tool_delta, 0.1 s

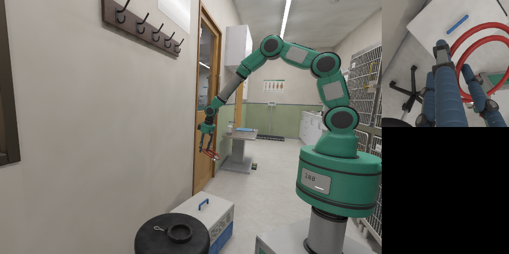R 98 363 1357, -16 97 16, 56 -5 83, 50. Camera 1148, 0 15 99, 100 -3 0

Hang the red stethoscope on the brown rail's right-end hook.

R521504448509503518479
